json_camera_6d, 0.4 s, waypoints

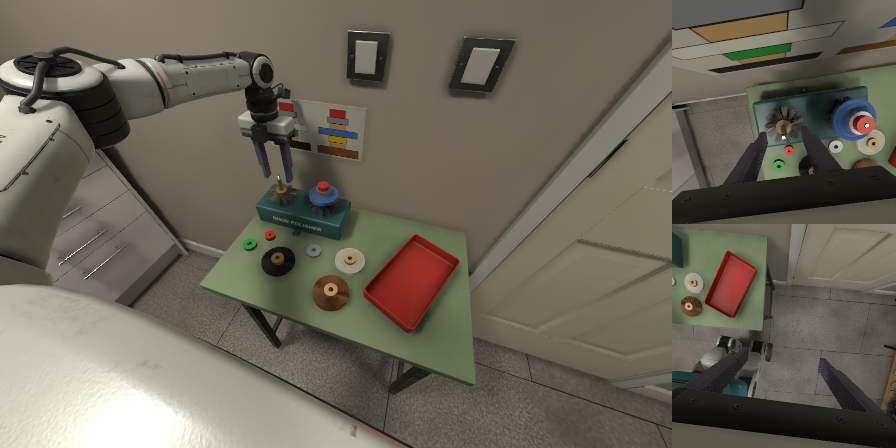R 383 91 150, 0 67 74, 93 28 -25, 128. L -169 -143 655, 0 68 73, 95 24 -22, 61. Base. Head 22 48. Camera 546, 0 -67 -74
{"right": {"position": [0.383, 0.091, 0.150], "rotation": [0.377, -0.685, 0.624, 0.926, 0.278, -0.254], "gripper": 0.128}, "left": {"position": [-0.169, -0.143, 0.655], "rotation": [0.321, -0.694, 0.644, 0.947, 0.236, -0.217], "gripper": 0.061}, "base": [0.000, 0.000, 0.000], "head": [0.387, 0.831]}

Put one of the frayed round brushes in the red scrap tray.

{"right": {"position": [0.383, 0.090, 0.151], "rotation": [0.377, -0.684, 0.624, 0.926, 0.278, -0.254], "gripper": 0.128}, "left": {"position": [-0.169, -0.111, 0.691], "rotation": [0.316, -0.699, 0.641, 0.949, 0.235, -0.212], "gripper": 0.061}, "base": [0.000, 0.000, 0.000], "head": [0.387, 0.830]}
